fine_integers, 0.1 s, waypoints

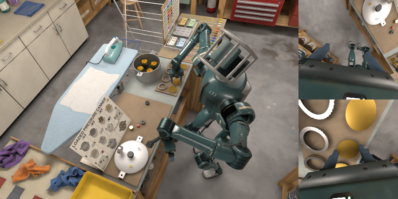R 171 -445 31, 0 1 -100, -99 10 0, 64. L 440 288 422, -1 0 -100, 0 -100 0, 110. Base. Camera 527 724 1409, -5 -61 -79, -97 23 -11
17101,-44546,3148,-21021,23273,89,6400,44007,28834,42242,31380,12,-83,11000,0,0,0

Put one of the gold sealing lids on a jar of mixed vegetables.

17101,-44546,4998,-20959,23449,1,5962,44017,28828,42235,31415,13,7,11000,3,-1,3
